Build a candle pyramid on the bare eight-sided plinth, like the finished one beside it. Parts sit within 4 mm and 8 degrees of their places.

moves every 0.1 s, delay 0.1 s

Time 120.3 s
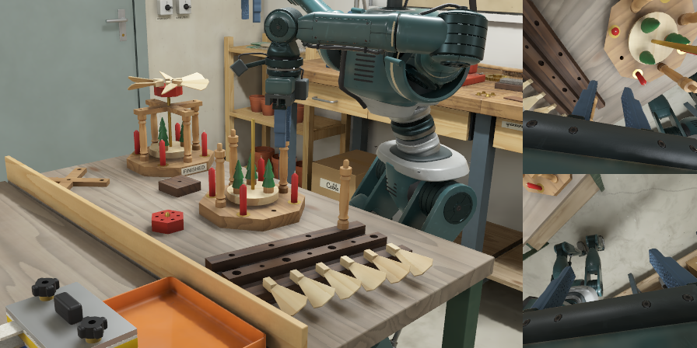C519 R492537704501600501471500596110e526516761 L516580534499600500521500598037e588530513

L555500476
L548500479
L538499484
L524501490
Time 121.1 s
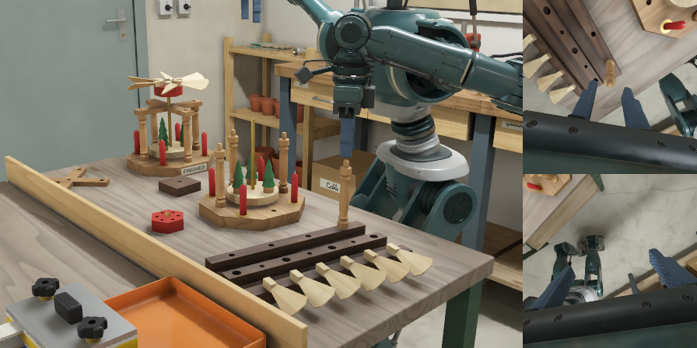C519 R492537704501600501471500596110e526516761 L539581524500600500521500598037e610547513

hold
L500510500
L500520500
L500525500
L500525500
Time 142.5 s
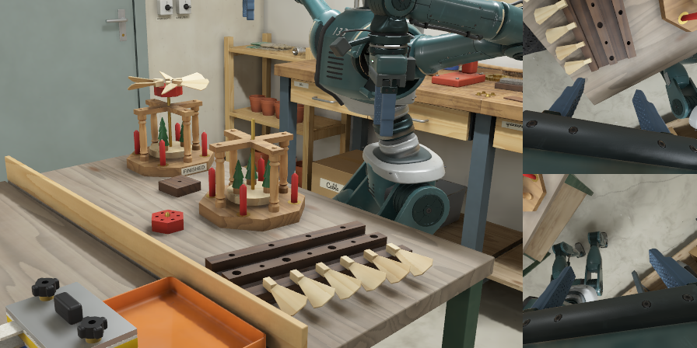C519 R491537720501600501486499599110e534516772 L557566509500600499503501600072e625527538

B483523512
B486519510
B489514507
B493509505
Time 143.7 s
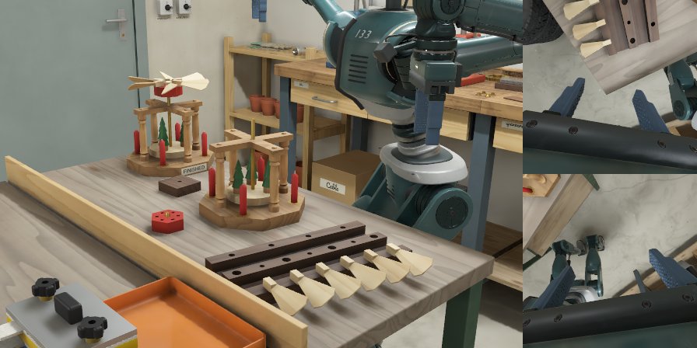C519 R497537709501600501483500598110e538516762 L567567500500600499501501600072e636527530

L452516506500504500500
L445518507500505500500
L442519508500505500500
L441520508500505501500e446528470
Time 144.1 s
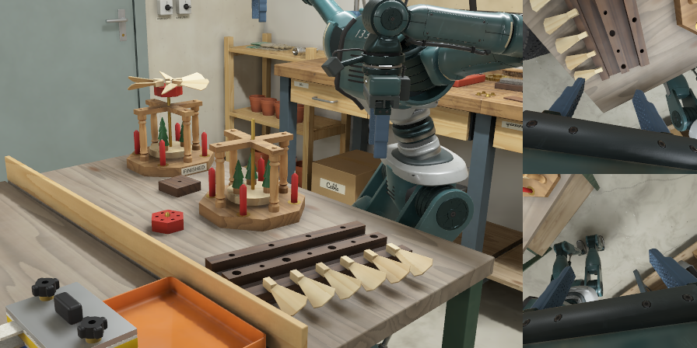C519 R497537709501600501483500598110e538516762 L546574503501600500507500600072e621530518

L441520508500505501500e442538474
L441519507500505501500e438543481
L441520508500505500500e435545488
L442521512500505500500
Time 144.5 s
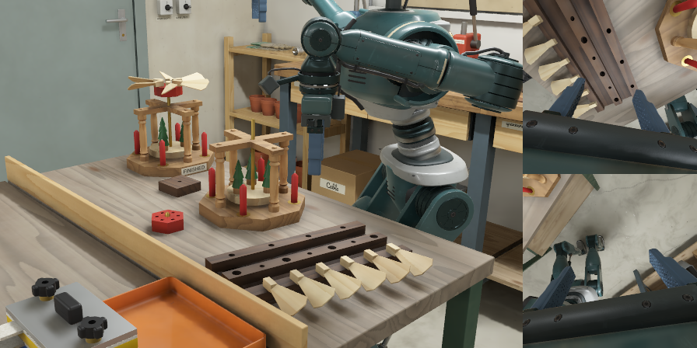C519 R497537709501600501483500598110e538516762 L520583506500600500514500599072e596545507

L442521516499506501506
L445521520499506501500e445524509
L446521525500506500500e449513512
L448521528500506500500e451508515
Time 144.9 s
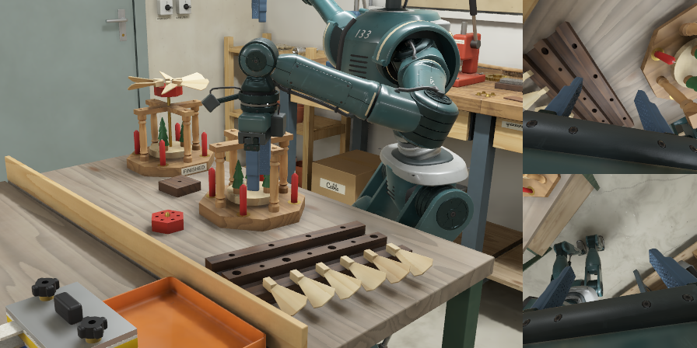C519 R497537709501600501483500598110e538516762 L496593513501600500522500597078e570560508

L448522529499506501500e451508519
L449522529499506501500e454510523
L449522529500506501500e454508527
L451521528500505501500
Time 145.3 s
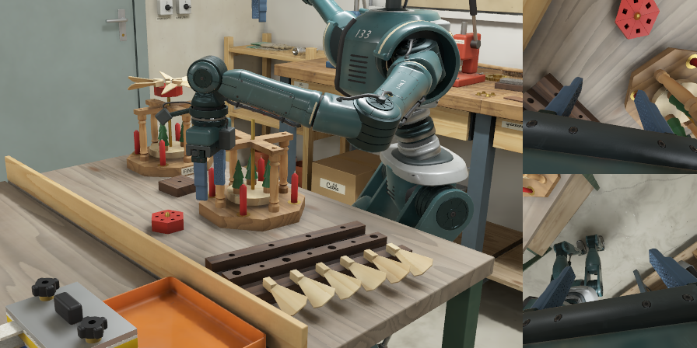C519 R497537709501600501483499598110e538516762 L474602526501600500531500595078e548564516

L454519526500505501500
L463515521500505501500
L473512514
L485509507500502501500
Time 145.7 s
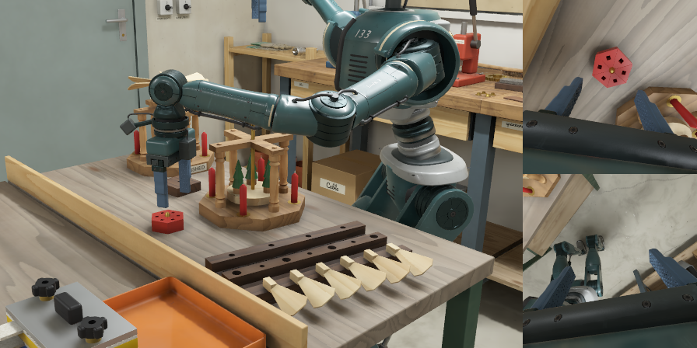C519 R497537709501600501483500598110e538516762 L455610537501600500537500593078e529565531

L495507502
L500504499
hold
hold
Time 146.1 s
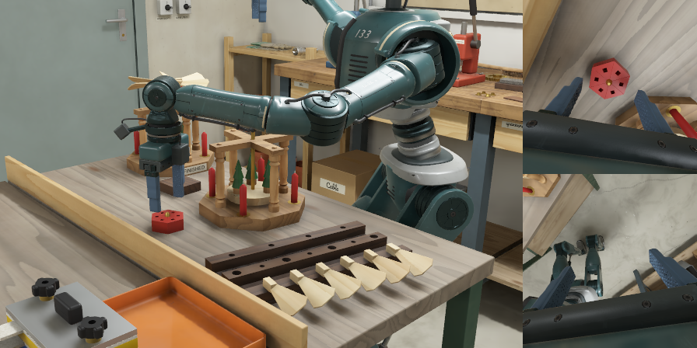C519 R497537709501600501483500598110e538516762 L454612537500600500538500592078e528566532

L500500500
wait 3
L499500501
hold
L500500500
hold
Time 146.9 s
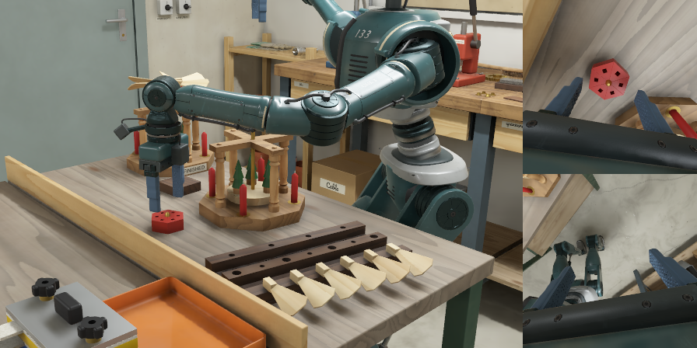C519 R497537709501600501483500598110e538516762 L454612537500600500538500592078e528566532

hold
L500508499
L500517498499499500500
L500521499
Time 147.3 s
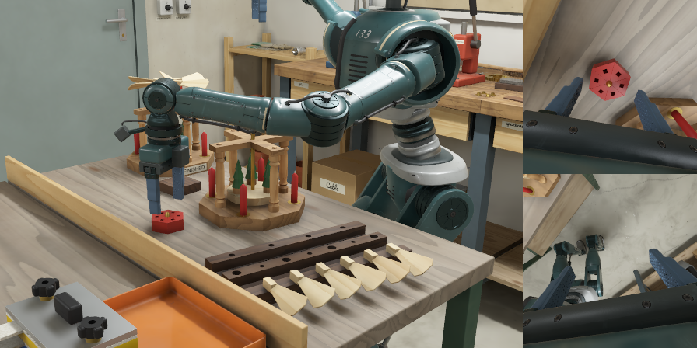C519 R497537709501600501483500598110e538516762 L454615537500600500538500592078e528566532

L499520500500500500500
L499517500
L500514500
L500508501
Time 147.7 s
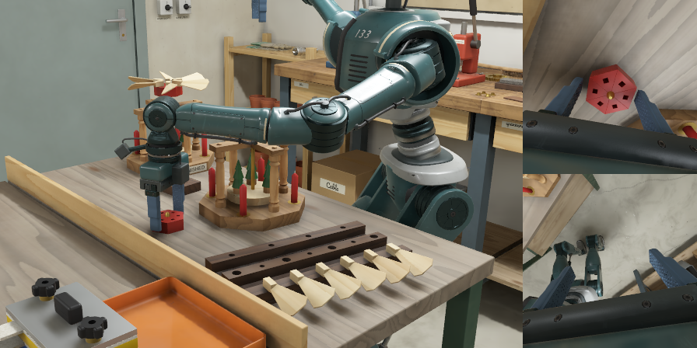C519 R497537709501600501483500598110e538516762 L454623537501600499538500593078e528569533

L500503501500500500460
L500500500500500500460
L500499500500500500460
hold
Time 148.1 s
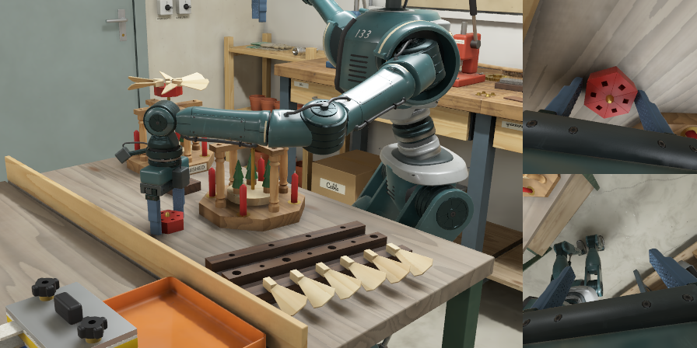C519 R497537709501600501483500598110e538516762 L454624537500600499538501593078e529570533

L500500500500500500460
L500500500500500500460
L500500500500500500490
L500500500500500500490
L500498500500500500490
L500489500
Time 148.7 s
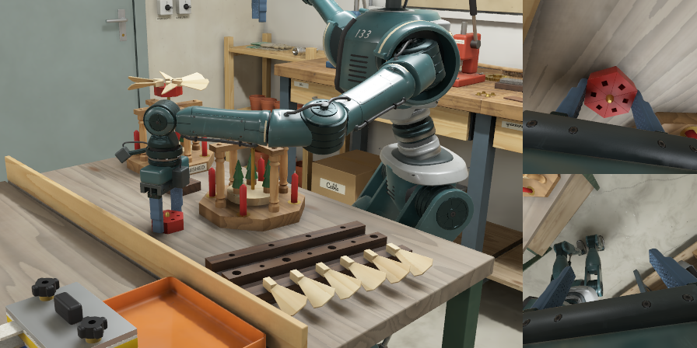C519 R497537709501600501483500598110e538516762 L454624537500600499538501593061e529570533

L500476500
L500461500
L501450500
L503442501
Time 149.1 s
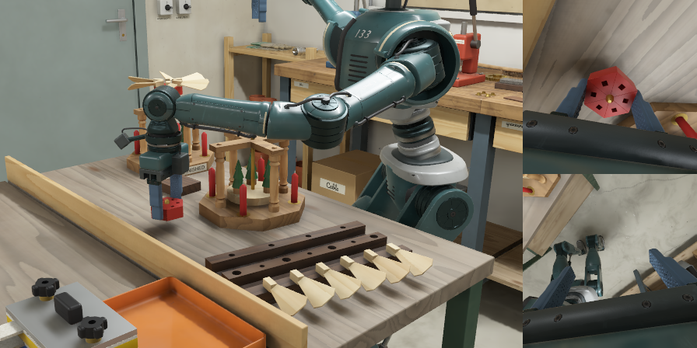C519 R497537709501600501483500598110e538516762 L454611537500600499538500593061e528564532

L506440503
L515442508500501500500e504470490
L525448514e513468483
Re500500500 L536457520500502500500e523467477
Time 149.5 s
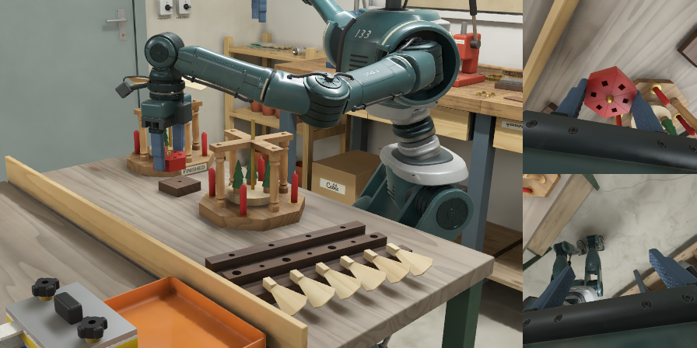C519 R497537709501600501483500598110e538516762 L457589539500600499538501592061e528555530

L544467524e529467476
L550476527501502499500e531471478
L552481528501503499500e531471482
L550485527501503498500e528477486
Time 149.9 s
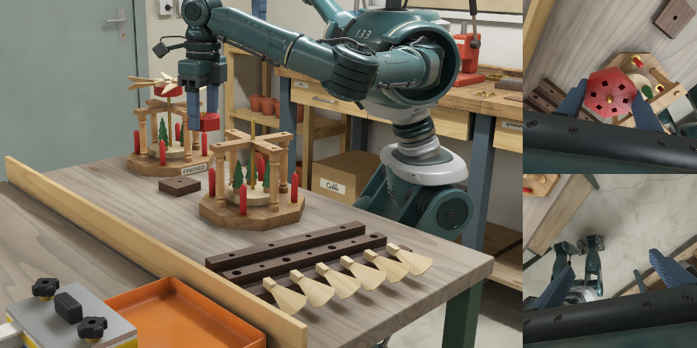C519 R497537709501600501483500598110e538516762 L474573549499600499541501591061e540541520

L546487525e521488490
L534495519501501499500e514497493
L521502512
L510507506
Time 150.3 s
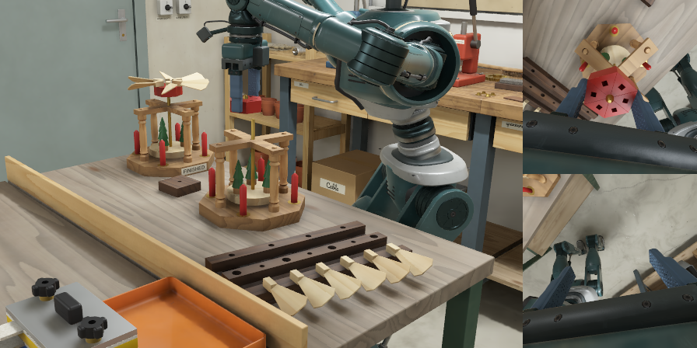C519 R497537709501600501483500598110e538516762 L493568560499600500544500590061e550535515

L503507503
L500504501
L500502500
hold
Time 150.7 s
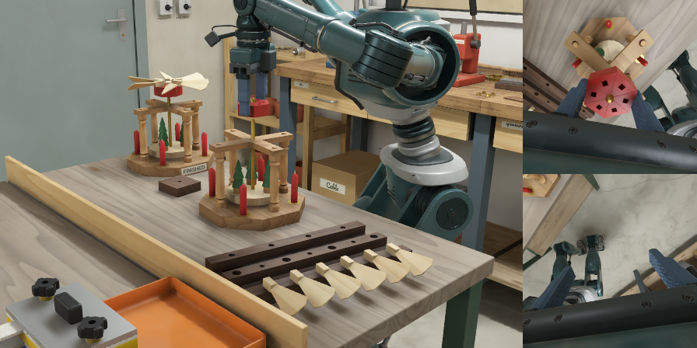C519 R497537709501600501483500598110e538516762 L495570561500600501544500590061e551536514

hold
L500503500
L500507500
L500509500
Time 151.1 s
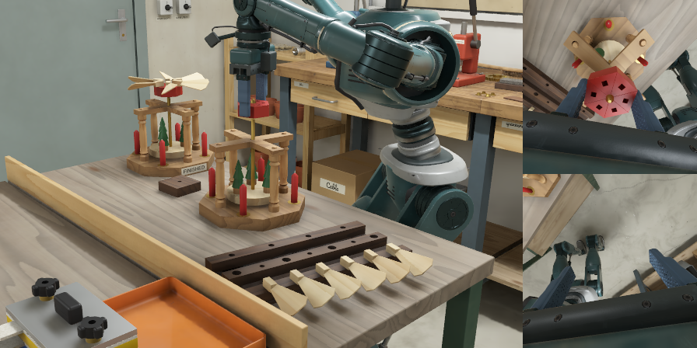C519 R497537709501600501483500598110e538516762 L495571561500600501544500590061e551536514

L499510500
L499511500
L500511500
L500507500
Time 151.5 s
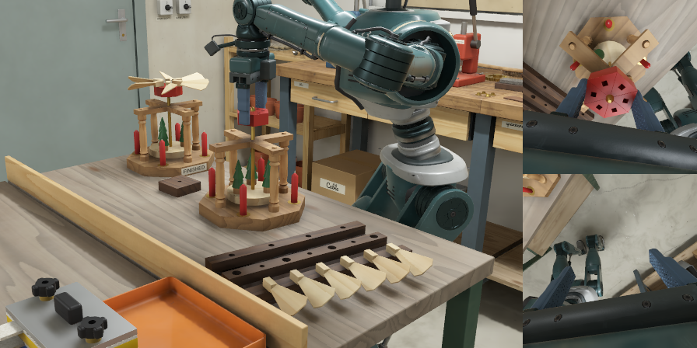C519 R497537709501600501483500598110e538516762 L495575561500600500544500590061e551538514

hold
hold
hold
L500501500500500500513
hold
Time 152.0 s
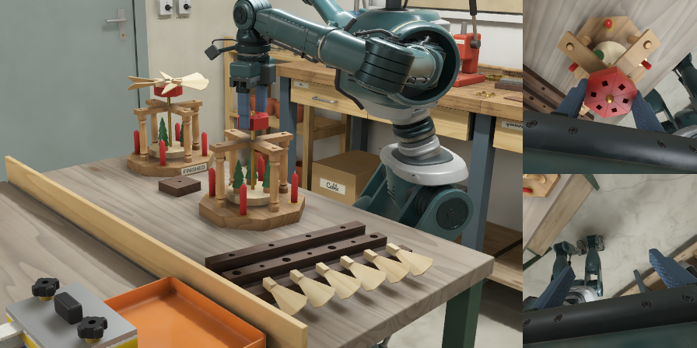C519 R497537709501600501483500598110e538516762 L495577561500600501544500590061e551539514

hold
hold
L500493500
L500481499
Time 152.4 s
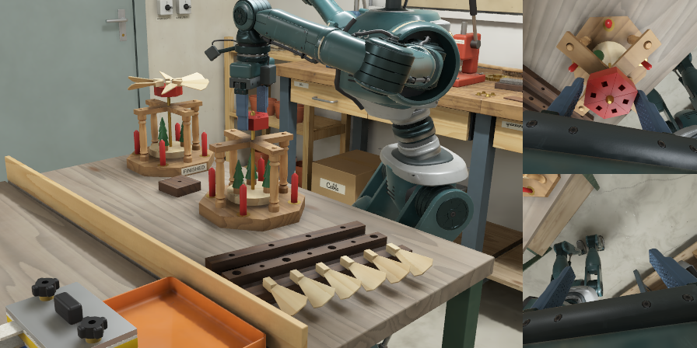C519 R497537709501600501483500598110e538516762 L495577561500600501544500590074e551539514

L500468494500501500500
L501459485500503500500e504481502
L503468470500506500500e516484496
L504493453500508500500e526500489
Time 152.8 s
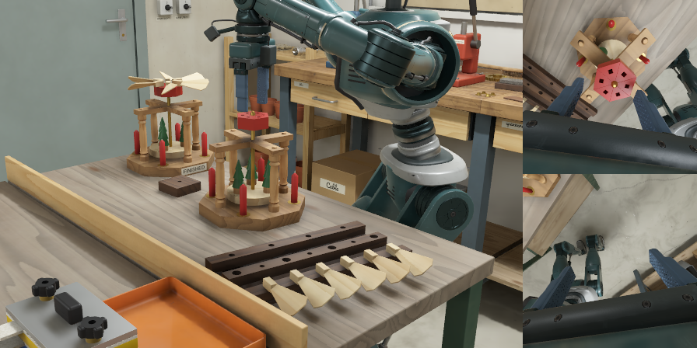C519 R497537709501600501483500598110e538516762 L495565558500600501545500589074e552534514

L505517443500509501500e531513486
L504528441500510501500
L504530443499510501500
L504531444499510501500
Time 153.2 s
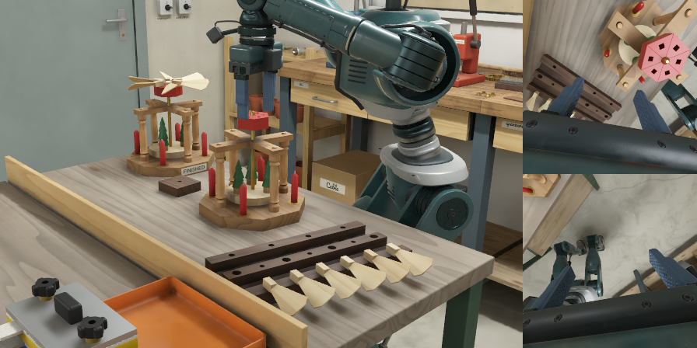C519 R497537709501600501483500598110e538516762 L497568535499600501557500582074e564537509

L504531444500510501460
L505531444500510500460
L505531443499510501460
L504531443499509501462
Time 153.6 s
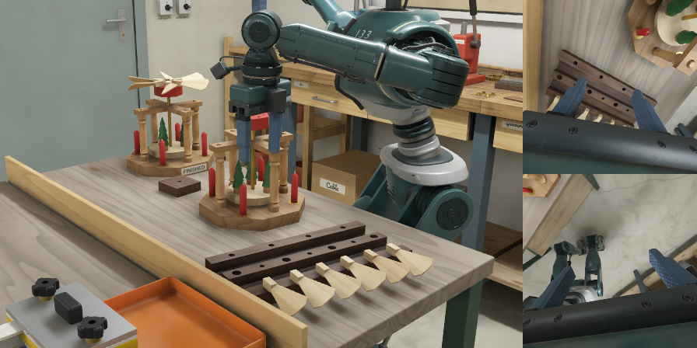C519 R497537709501600501483500598110e538516762 L499581511498600501568501573062e573543507

L504531444500509501500
L503531445500510501500
L503530445499510501500
L503529447499510501500e486503503
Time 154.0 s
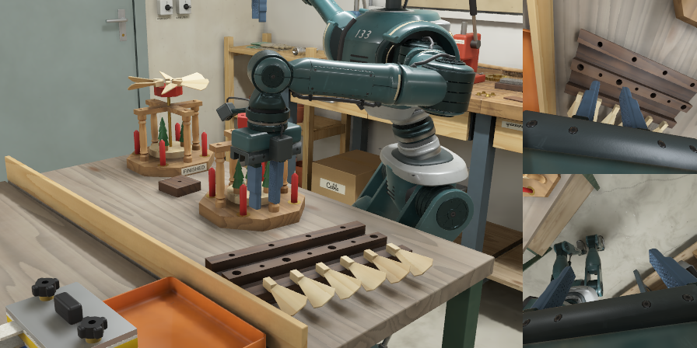C519 R497537709501600501483500598110e538516762 L502597483497600501579502562024e574547506

L503526454499508501500e483501503
L501519464500506501500
L500513478500504501500
L499509491
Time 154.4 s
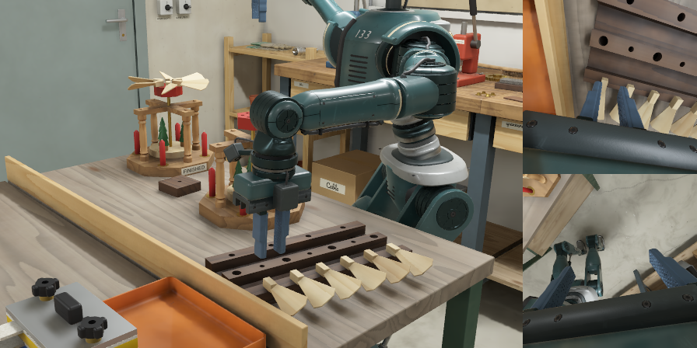C519 R497537709501600501483500598110e538516762 L504607465497600501585502553024e567548508

L499505498
L499502500
hold
L499500501
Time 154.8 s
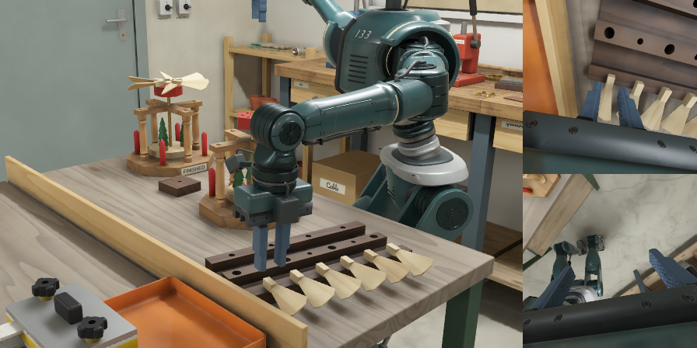C519 R497537709501600501483500598110e538516762 L504609464497600501585503552024e567549508

hold
hold
L500510500
L500520500
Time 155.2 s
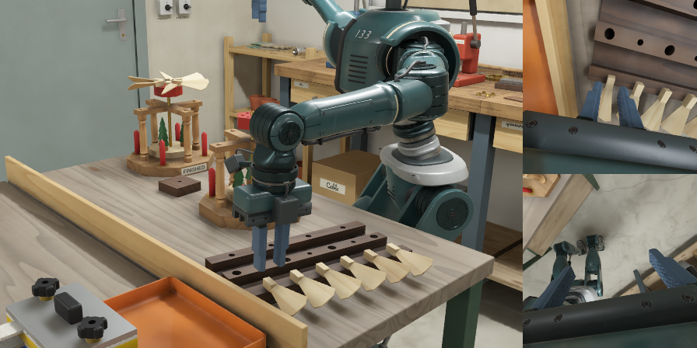C519 R497537709501600501483500598110e538516762 L504609464497600501585503552024e567549508

L500522500
L500517500
L500509500
L500503500500501500476
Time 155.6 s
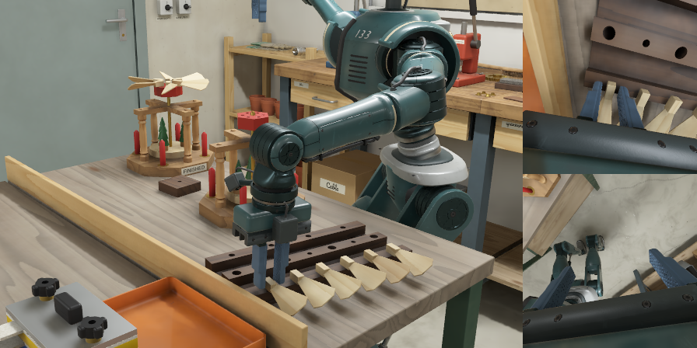C519 R497537709501600501483500598110e538516762 L504617464497600500585503552024e566551508

hold
hold
hold
L500498500
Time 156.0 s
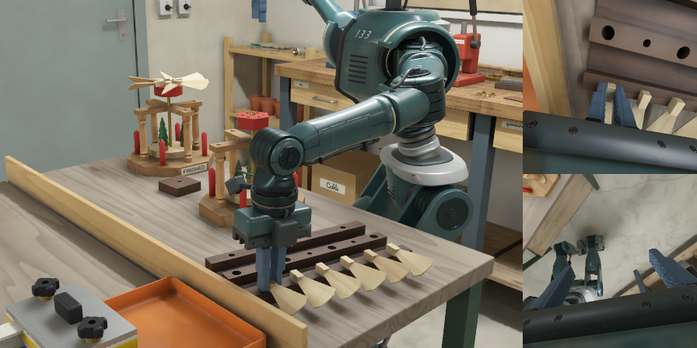C519 R497537709501600501483500598110e538516762 L504618464497600501586502551012e566552508

L500490500
L500480502
L499472512
L499468523499499499500
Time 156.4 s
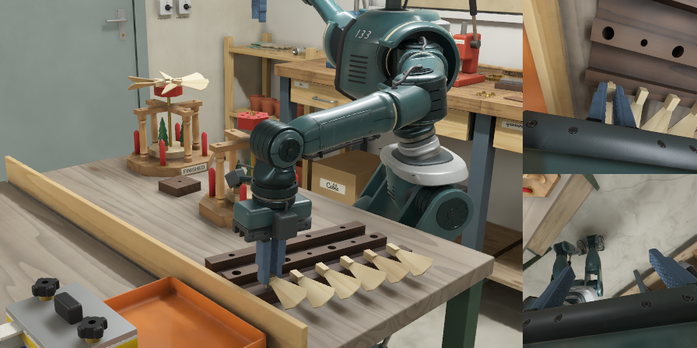C519 R497537709501600501483500598110e538516762 L504613464497600501586503551011e567550508

L499468538
L498470549
L498472555501499499500
L498473555
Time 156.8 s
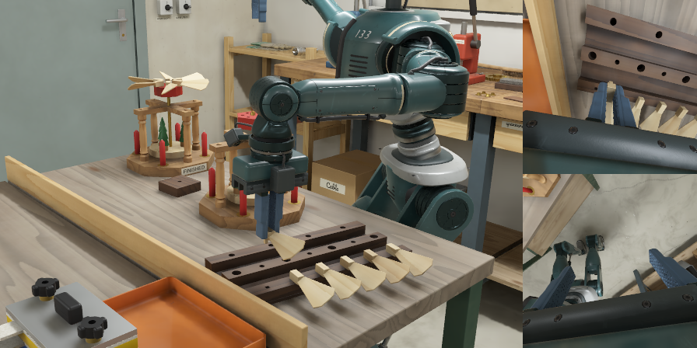C519 R497537709501600501483500598110e538516762 L503600479497600499585503552011e575547506

L498473555501499499500
L498472555
L497473556500499499500
L497472557e488491502
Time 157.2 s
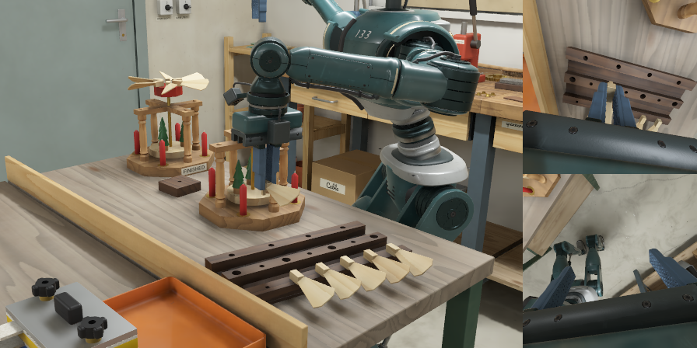C519 R497537709501600501483500598110e538516762 L502588503497600500584502554011e577546506

L497472556e484488503
L497472556501499499500e481487504
L498473556
L498473555
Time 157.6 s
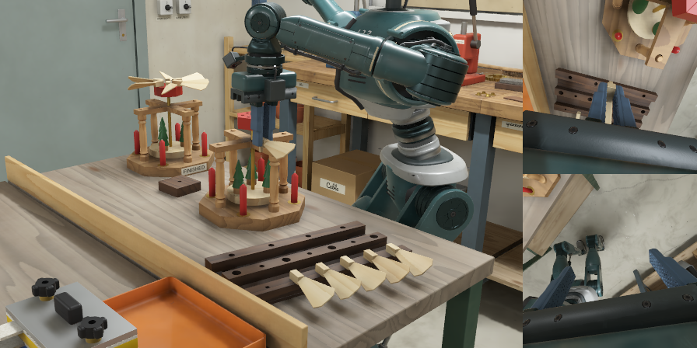C519 R497537709501600501483500598110e538516762 L500576527498600500584502555011e571541507

L498474552500499499500
L498477547
L498487536501500499500
L499498523501500499500
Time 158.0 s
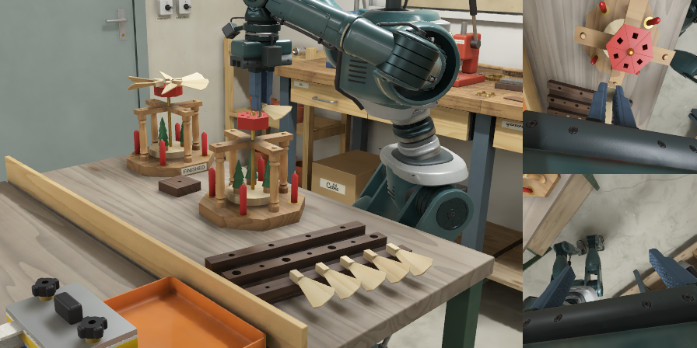C519 R497537709501600501483500598110e538516762 L499565549499600500583501556011e559535511

L499504511
L499506503
hold
L500502499
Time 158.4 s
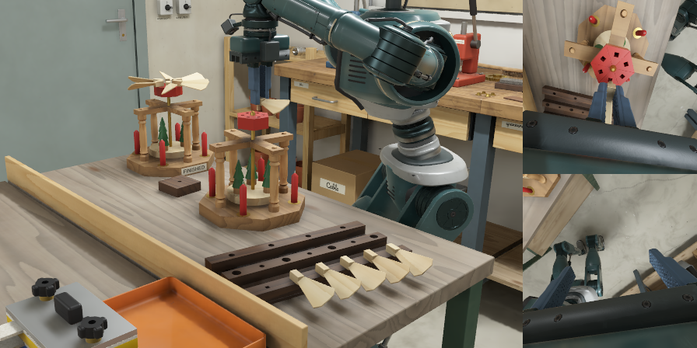C519 R497537709501600501483500598110e538516762 L498565556500600500583500556011e555534513

hold
hold
L501503500498500499500
L501506500497500498500
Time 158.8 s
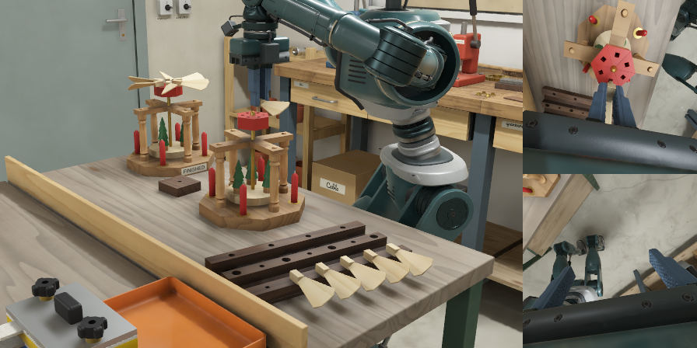C519 R497537709501600501483500598110e538516762 L498566555500600500583500556011e555534513

L500508500
L499509500e501499500
L500510499
L500510500
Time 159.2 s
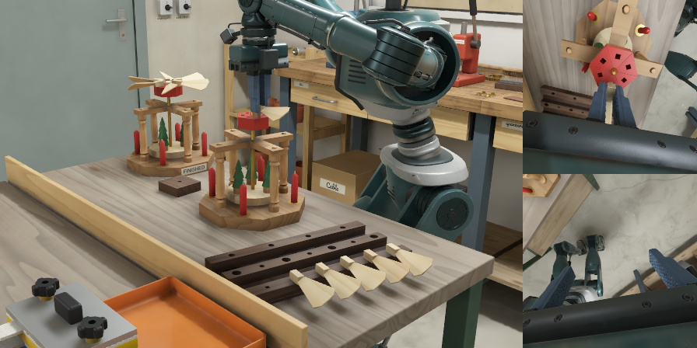C519 R497537709501600501483500598110e538516762 L498569555502600498583500556011e555535513

L500507500
hold
hold
L500501500500500500511
